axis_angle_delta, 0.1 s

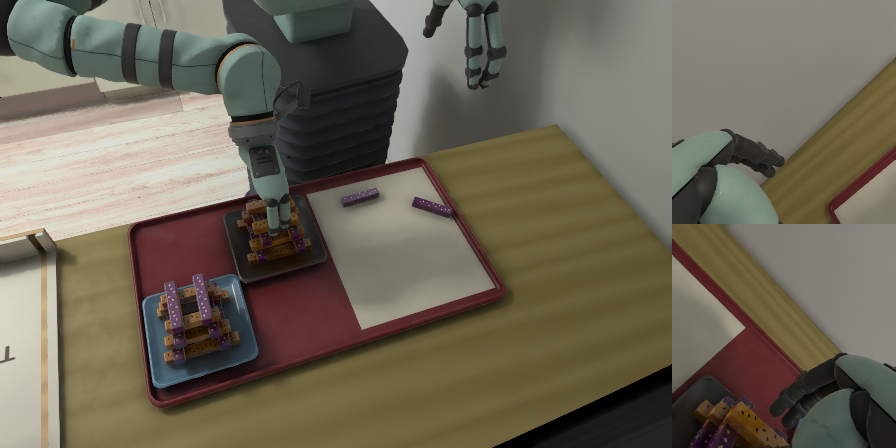R 449 -256 945, 0 0 -100, 99 -16 0, 26, tips 12 20 105, 18 58 105, 3 59 105. L 490 -51 1186, 0 0 -100, -100 0 0, 81, tips 13 10 103, 18 -89 104, 3 -89 105. Camera 858 -378 1497, -53 28 -80, 42 91 5

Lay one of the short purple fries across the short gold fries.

right position: -0.5 2.1 1.6; rotation: -0.21 -0.05 0.98 0.8; gripper: 2.8; thumb: 0.0 -0.1 0.0; index: 0.0 0.1 0.0; middle: 0.0 0.1 0.0
left position: 0.0 0.0 0.0; rotation: -0.75 -0.66 -0.01 0.1
